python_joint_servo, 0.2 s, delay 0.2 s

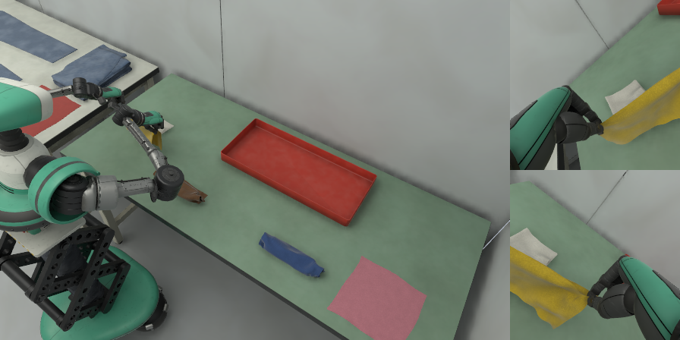R joints 71 30 -71 112 28 -92 74, 522 -31 154, 14 -1 -99, 99 -6 14, 0, tips 13 42 124, 17 50 125, 6 45 62, -10 43 56, -22 42 51. L joints 53 57 -48 120 39 -73 49, 529 186 155, 13 -2 -99, -99 8 -14, 0, tips 15 -43 125, 16 -56 127, 6 -45 63, -10 -43 56, -22 -42 51. Torso joints 254. Base. Camera -218 -1026 1274, 55 36 -76, 58 -82 3
right.servo_j([1.248, 0.525, -1.242, 1.958, 0.481, -1.613, 1.289])
right.gripper.move(0.000)
right.move_thumb(0.013, 0.042, 0.124)
right.move_index(0.017, 0.050, 0.125)
right.move_middle(0.006, 0.045, 0.062)
right.move_ring(-0.010, 0.043, 0.056)
right.move_little(-0.022, 0.042, 0.051)
left.servo_j([0.925, 0.987, -0.838, 2.102, 0.681, -1.280, 0.860])
left.gripper.move(0.000)
left.move_thumb(0.015, -0.043, 0.125)
left.move_index(0.016, -0.056, 0.127)
left.move_middle(0.006, -0.045, 0.063)
left.move_ring(-0.010, -0.043, 0.056)
left.move_little(-0.022, -0.042, 0.051)
torso.move(0.254)
base.move(0.000, 0.000, 0.000)

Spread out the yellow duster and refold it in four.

right.servo_j([1.272, 0.524, -1.248, 1.933, 0.490, -1.592, 1.283])
right.move_thumb(0.020, 0.079, 0.103)
right.move_index(0.025, 0.012, 0.100)
right.move_middle(0.006, 0.045, 0.063)
right.move_little(-0.021, 0.041, 0.052)
left.servo_j([0.945, 0.966, -0.838, 2.071, 0.679, -1.278, 0.842])
left.move_thumb(0.021, -0.086, 0.102)
left.move_index(0.025, -0.014, 0.102)
left.move_ring(-0.010, -0.043, 0.055)
left.move_little(-0.021, -0.041, 0.051)
